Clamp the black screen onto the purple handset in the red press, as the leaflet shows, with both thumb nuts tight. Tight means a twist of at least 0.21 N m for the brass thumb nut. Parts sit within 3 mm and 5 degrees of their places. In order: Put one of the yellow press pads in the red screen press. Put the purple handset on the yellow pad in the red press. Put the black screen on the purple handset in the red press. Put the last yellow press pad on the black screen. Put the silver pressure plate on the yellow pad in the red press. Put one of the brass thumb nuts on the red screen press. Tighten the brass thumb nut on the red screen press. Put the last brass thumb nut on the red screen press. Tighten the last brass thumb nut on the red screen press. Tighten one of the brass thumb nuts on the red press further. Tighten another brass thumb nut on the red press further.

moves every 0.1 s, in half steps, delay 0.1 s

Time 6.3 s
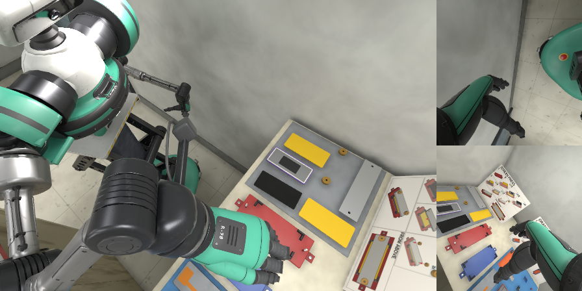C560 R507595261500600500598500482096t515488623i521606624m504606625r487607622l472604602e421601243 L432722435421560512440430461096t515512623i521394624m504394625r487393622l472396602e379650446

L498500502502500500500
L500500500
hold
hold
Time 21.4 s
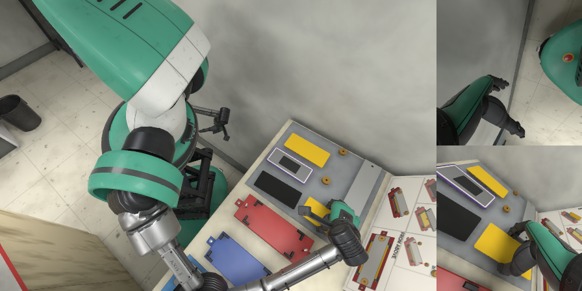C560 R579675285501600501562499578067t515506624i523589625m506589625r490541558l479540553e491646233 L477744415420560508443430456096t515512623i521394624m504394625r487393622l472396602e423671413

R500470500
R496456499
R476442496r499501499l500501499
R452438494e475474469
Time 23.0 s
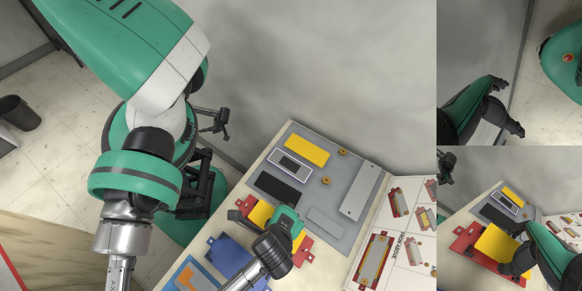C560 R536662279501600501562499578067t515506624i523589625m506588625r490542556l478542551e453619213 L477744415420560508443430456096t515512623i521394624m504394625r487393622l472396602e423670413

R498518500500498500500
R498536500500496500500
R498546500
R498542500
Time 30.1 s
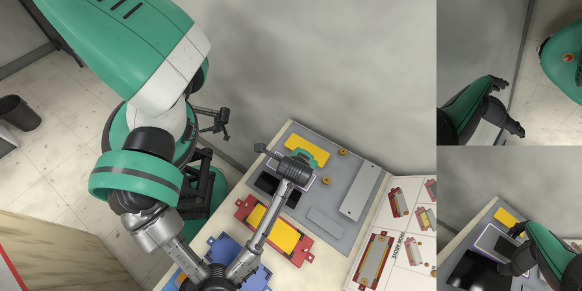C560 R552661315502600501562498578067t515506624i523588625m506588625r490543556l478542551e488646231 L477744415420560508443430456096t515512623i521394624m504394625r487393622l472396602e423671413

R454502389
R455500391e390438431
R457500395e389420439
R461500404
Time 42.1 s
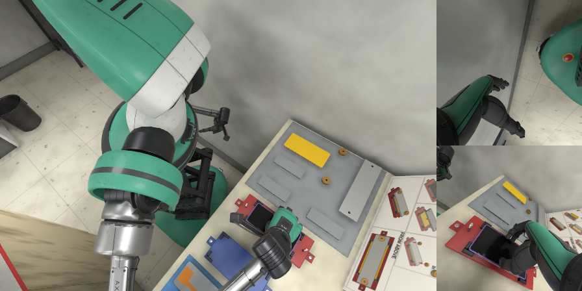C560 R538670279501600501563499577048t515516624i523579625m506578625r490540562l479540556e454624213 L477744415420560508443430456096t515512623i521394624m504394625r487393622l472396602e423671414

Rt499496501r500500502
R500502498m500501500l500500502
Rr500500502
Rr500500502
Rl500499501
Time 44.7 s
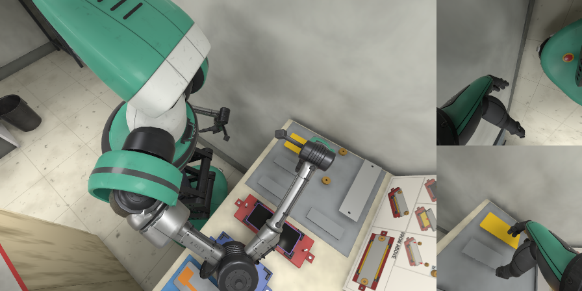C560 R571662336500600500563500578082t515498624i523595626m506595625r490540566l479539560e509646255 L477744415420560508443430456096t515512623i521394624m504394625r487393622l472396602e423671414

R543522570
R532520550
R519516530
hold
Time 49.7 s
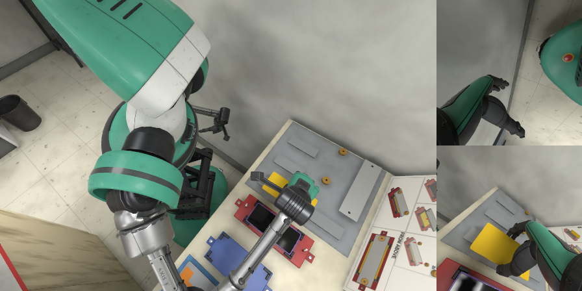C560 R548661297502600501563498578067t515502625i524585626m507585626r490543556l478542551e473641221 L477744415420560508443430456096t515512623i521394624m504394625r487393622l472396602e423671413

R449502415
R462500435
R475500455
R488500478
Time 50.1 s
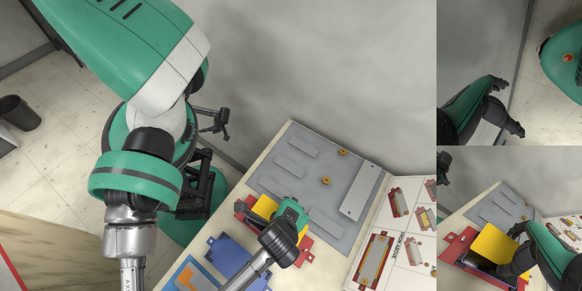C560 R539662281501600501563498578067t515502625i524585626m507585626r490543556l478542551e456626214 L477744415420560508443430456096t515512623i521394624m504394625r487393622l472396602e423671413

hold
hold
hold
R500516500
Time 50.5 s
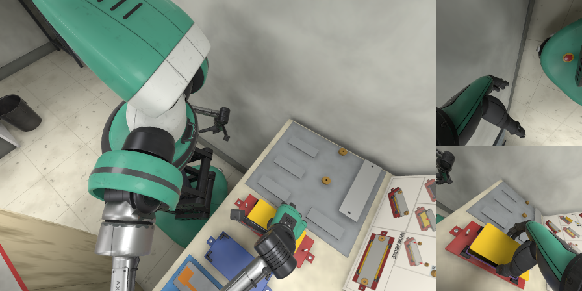C560 R538662279501600501563499578067t515502625i524585626m507585626r490543556l478542551e454624213 L477744415420560508443430456096t515512623i521394624m504394625r487393622l472396602e423671414

R498530500500498500500
R498538500
R500534498
R500526500
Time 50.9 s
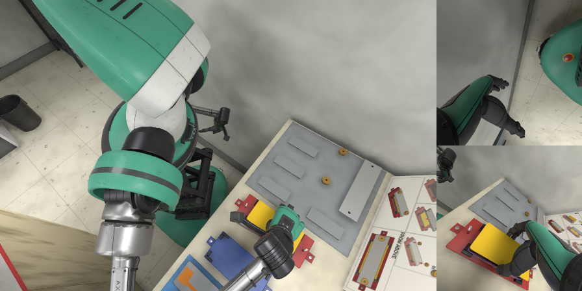C560 R538668279501600501562499578067t515502625i524585626m507585626r490543556l478542551e454624213 L477744415420560508443430456096t515512623i521394624m504394625r487393622l472396602e423671413

R500518500
R500510502
hold
hold
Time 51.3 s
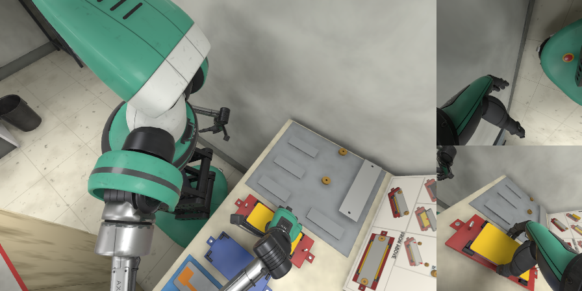C560 R538671279501600501562499578067t515502625i524585626m507585626r490543556l478542551e454625213 L477744415420560508443430456096t515512623i521394624m504394625r487393622l472396602e423671413

hold
R500498500t500507501i500497500m500496500
Rt500501500i500500501m500499500
R500496500t500499500i500501500m500501500
R500494500t500499500i500502500m500502500
R500484500t500498500i500502500m500502500
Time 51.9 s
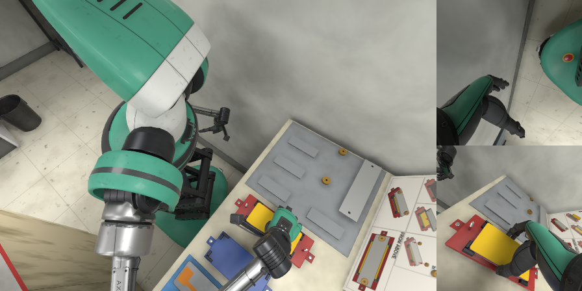C560 R538671279501600501562499578070t515500624i524586626m507586626r490543556l478542551e454625213 L477744415420560508443430456096t515512623i521394624m504394625r487393622l472396602e423671413

R502472500500502500500t500498500i500503500m500503500
R513460504500510500500t500496500i500508500m500509500r500498504l501499503
R529454511500518500500t500498500r500499503
R546464518500528500500t500501500i500505499r500498507l501498506
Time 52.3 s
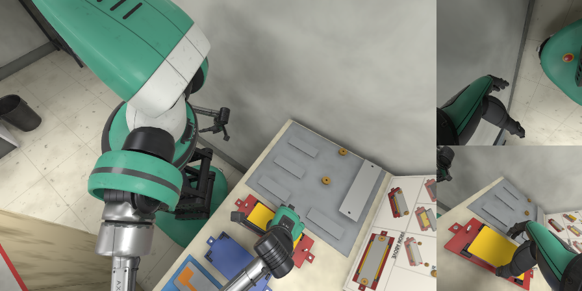C560 R539665280501600501565499576080t515497624i524592626m507592626r490542558l478541552e457628214 L477744415420560508443430456096t515512623i521394624m504394625r487393622l472396602e423671413

R555480523500534500500t500502500r500499504
R561492524500538500500t500501500r500500504l500500503
R561498524498540498500r500500502l500500502
R561500524498540498500r500500502l500500502
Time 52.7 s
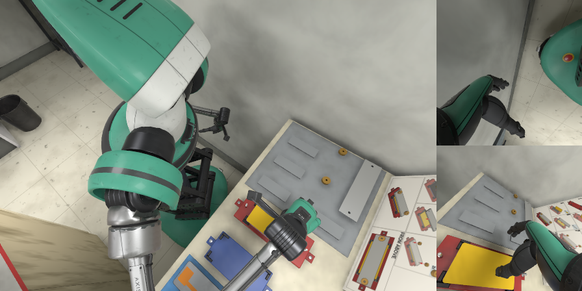C560 R551661284500600501582499558082t515498625i524595625m507596626r490541563l478540557e470639220 L477744415420560508443430456096t515512623i521394624m504394625r487393622l472396602e423671413

R561500524500538498500
R563500525500538500500r500500502
R563500525498538500500r500499501
R562500527498538498500r500499501e566510543
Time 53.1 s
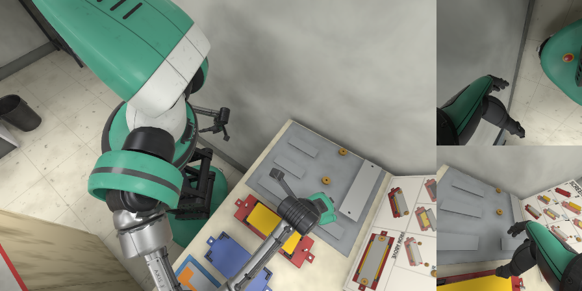C560 R563661290500600501594499534082t515498624i524595625m507596626r490541565l478539559e484645228 L477744415420560508443430456096t515512623i521394624m504394625r487393622l472396602e423671414

R560500526498538498500
R561500524498538498500
R561500524500538498500
R561502524500538498500
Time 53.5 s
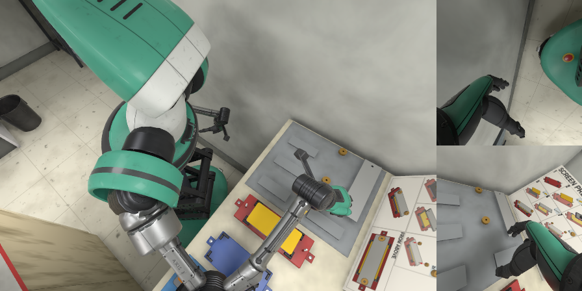C560 R576660295501600500600499507082t515498624i524595625m507596626r490540566l478539559e497646238 L477744415420560508443430456096t515512623i521394624m504394625r487393622l472396602e423671414

R561502524498538500500
R563502525498538500500
R563500525500538498500
R561502524500540498500
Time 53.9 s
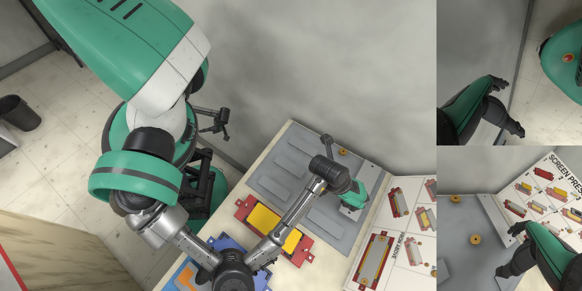C560 R589661300501600500598499480082t515498624i524595625m507596626r490540566l478539559e508645251 L477744415420560508443430456096t515512623i521394624m504394625r487393622l472396602e423671414

R561502522498540500500
R561506524498538500500
R561510524498538498500
R561514522500536498500
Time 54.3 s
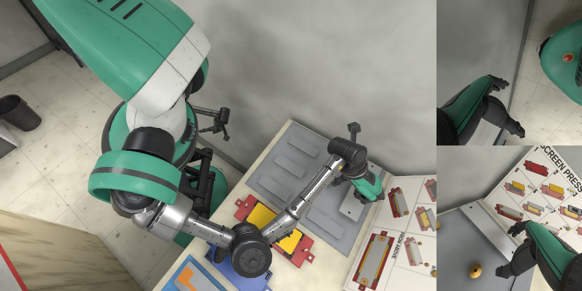C560 R601661305501600500589499454082t515498624i524595625m507596626r490540566l478539559e517640267 L477744415420560508443430456096t515512623i521394624m504394625r487393622l472396602e423671414

R559516522500532498500
R548516518500522500500
R536514514498512500500
R521510506
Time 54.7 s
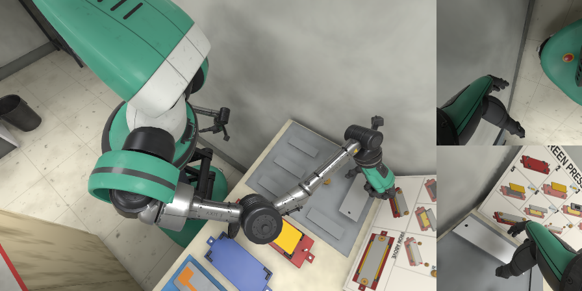C560 R612664310500600500578500438082t515498624i524595625m507596626r490540566l478539559e522633281 L477744415420560508443430456096t515512623i521394624m504394625r487393622l472396602e423671414

R508504501
hold
hold
R500516500t500502500i500497500m499498499
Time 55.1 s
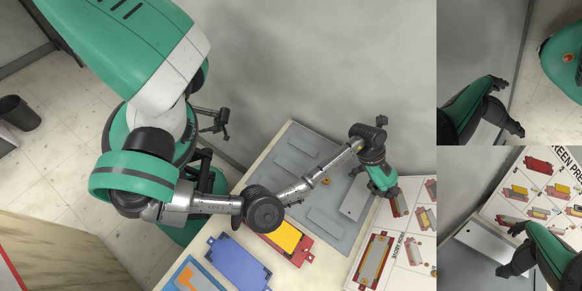C560 R614665310501600499578499437082t515498624i524595625m507596626r490540566l478539559e522633282 L477744415420560508443430456096t515512623i521394624m504394625r487393622l472396602e423671413

R502530502500498500500i500498500m499500499
R502540502t500507501i499495501m500497500r500500499
R502536502500498498500t500501500i500498500m500499500r499500500
R500530502t500505500i500496500m500496500r500500499
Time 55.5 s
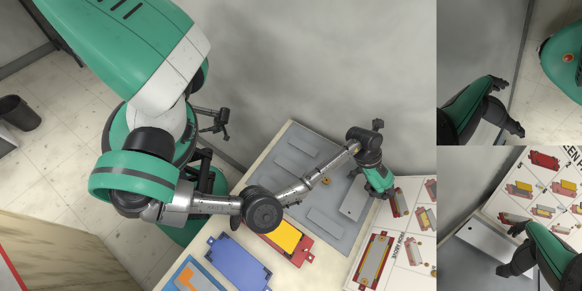C560 R614671310501600499578499438075t515502625i524591626m506594625r490540565l478539559e521636283 L477744415420560508443430456096t515512623i521394624m504394625r487393622l472396602e423671413

R500518500t500499499i500501500m500499500r500500501
R500510500
hold
Rt500499500
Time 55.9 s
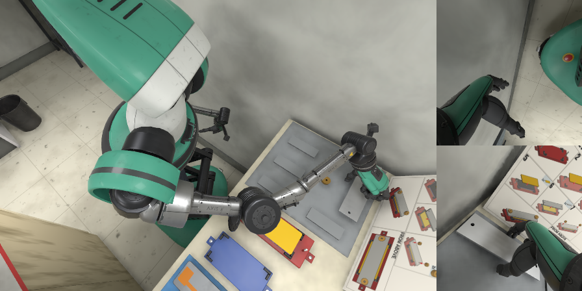C560 R615674311502600499578498438074t515502624i524592626m506592625r490540566l478539559e521637283 L477744415420560508443430456096t515512623i521394624m504394625r487393622l472396602e423671413

hold
Rt500504500i500498500m500497500
Rt500506500i500496500m500495500
R500500500m500495500
Rt500505500i500496500m500495500
Rt500505500i500496500m500495500
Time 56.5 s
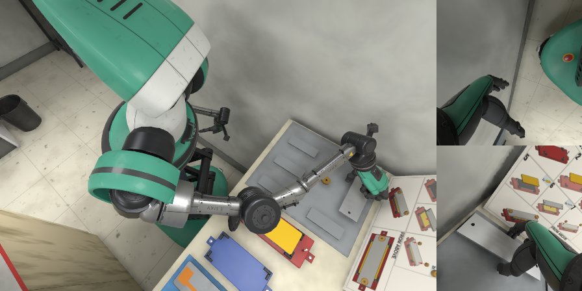C560 R615674311502600499578498438066t515507624i524588626m506587625r490540566l478539559e521637283 L477744415420560508443430456096t515512623i521394624m504394625r487393622l472396602e423671413

R498500500t500505500i500496500m500495500
Rt500505500i500496500m501500500
Rt500504500i500501500m500501500
Rt500504500i500501500m500501500
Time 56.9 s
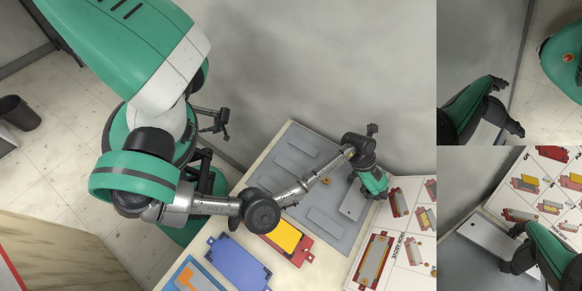C560 R614675311502600499578498438057t515514624i524585626m507586625r490540566l478539559e521637282 L477744415420560508443430456096t515512623i521394624m504394625r487393622l472396602e423671413

Rt500504500
Rt500508499i500495499m500494499r500500499
Rt501519497i499489499m500489498r500500497l501500498
Rt502527494i499485499m499485497
Rr500500497l501501497
Rt502528493i499484499m499484497r500500497
Rr500500497l500500498
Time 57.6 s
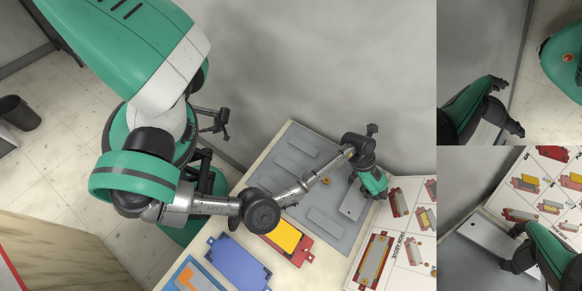C560 R614675311502600499578498438052t515516624i524584625m506584625r490540563l479540556e521637282 L477744415420560508443430456096t515512623i521394624m504394625r487393622l472396602e423671413

Rr500500497l500500498
hold
Rm500485497r500501497l500501498
hold
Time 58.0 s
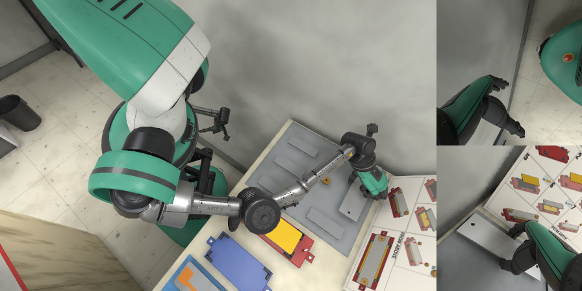C560 R615675311502600499578498438052t515516624i524583625m506583625r490540559l479540554e521637282 L477744415420560508443430456096t515512623i521394624m504394625r487393622l472396602e423671413

hold
R500494500r500501498l500501498
R500486500
R500468500e505480495
R496452499500498500500t502529493r499501499
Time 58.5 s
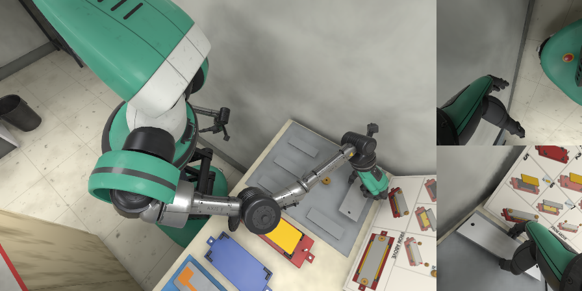C560 R615673311501600499578498438052t515516624i524583626m506583625r490542556l478542551e521636282 L477744415420560508443430456096t515512623i521394624m504394625r487393622l472396602e423671413

R483438493500488500500
R466440486500478502500
R449458477500468502500
R438480473502464500500
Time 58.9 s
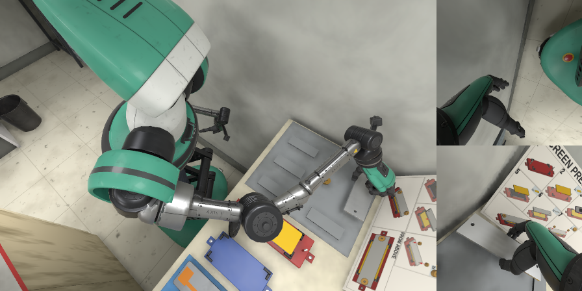C560 R610662309501600499584498446052t515516624i524583626m506583625r490542556l478542551e519637272 L477744415420560508443430456096t515512623i521394624m504394625r487393622l472396602e423670413

R430496472502460500500
R428498472500460502500
R430500472500460502500
R432498472500460502500e448516422
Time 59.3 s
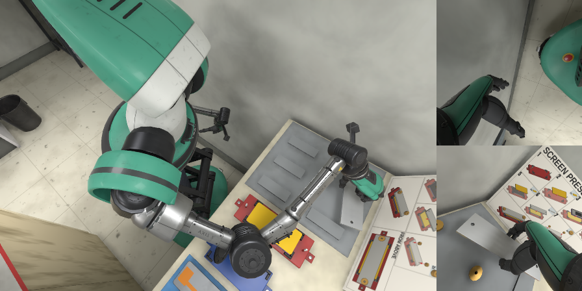C560 R596661303502600499596498471052t515516624i524583626m506583625r490542556l478542551e510644255 L477744415420560508443430456096t515512623i521394624m504394625r487393622l472396602e423670413

R430500472500458502500e446510424
R430498470500458502500
R430500472502460502500
R430498472502460502500
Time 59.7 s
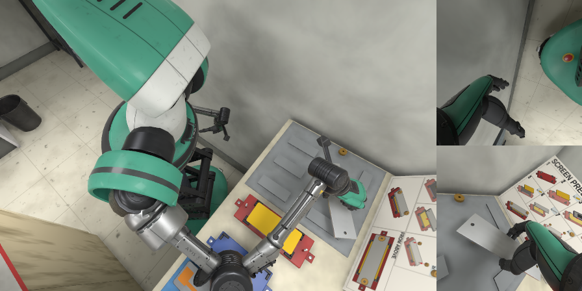C560 R582661297502600500600498500052t515516624i524583626m506583625r490542556l478542551e498646240 L477744415420560508443430456096t515512623i521394624m504394625r487393622l472396602e423671413

R430498472500460502500
R432498472500460500500
R432498472502460500500
R430500472502460502500
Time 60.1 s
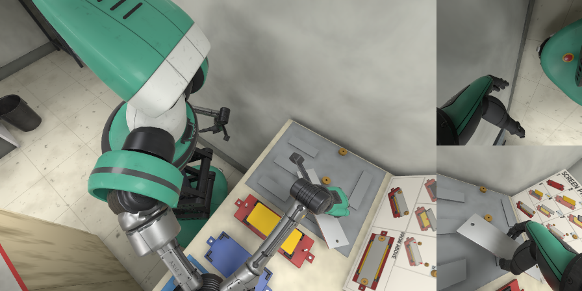C560 R568661292502600500596498527052t515516624i524583626m506583625r490542556l478542551e484645228 L477744415420560508443430456096t515512623i521394624m504394625r487393622l472396602e423671413

R430498472500458502500
R430498472500458502500
R432498470502460502500
R432500470502460502500
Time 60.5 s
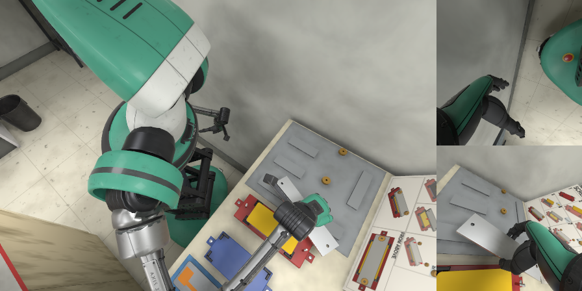C560 R554662286502600500584499553052t515516624i524583626m506583625r490542556l478542551e469638219 L477744415420560508443430456096t515512623i521394624m504394625r487393622l472396602e423671413

R432498472502460500500
R435498475500462500500
R447498479500470502500
R462498486502480502500
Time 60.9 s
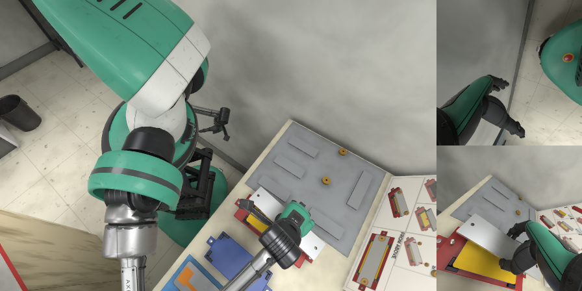C560 R541662280502600500567499574052t515516624i524583626m506583625r490542556l478542551e456626214 L477744415420560508443430456096t515512623i521394624m504394625r487393622l472396602e423670413

R479496490502490500500
hold
hold
hold
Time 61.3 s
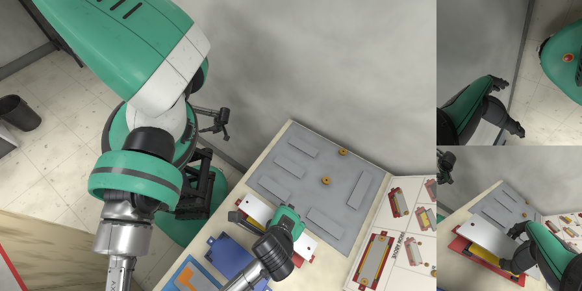C560 R537662279501600501562498578052t515516624i524583626m506583625r490542556l478542551e452620213 L477744415420560508443430456096t515512623i521394624m504394625r487393622l472396602e423671413

R500506500
R500514498
hold
hold
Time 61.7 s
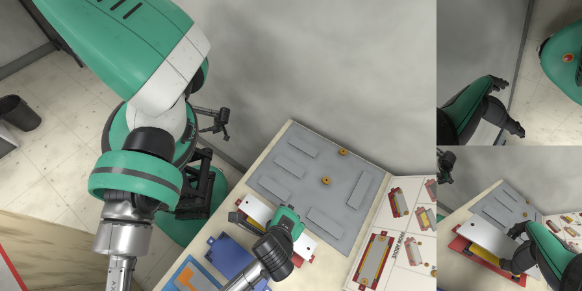C560 R537664278501600501562498578052t515516624i524583626m506583625r490542556l478542551e452620213 L477744415420560508443430456096t515512623i521394624m504394625r487393622l472396602e423671413

hold
R498498502
R498500502
R500504500
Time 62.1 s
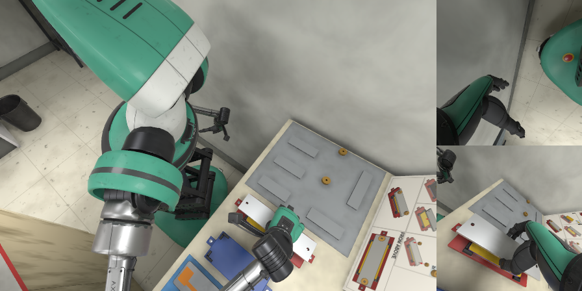C560 R537664278501600501562498578052t515516624i524583626m506583625r490542556l478542551e452620213 L477744415420560508443430456096t515512623i521394624m504394625r487393622l472396602e423670413

R500506500498500500500
R500506500
R500506502
hold
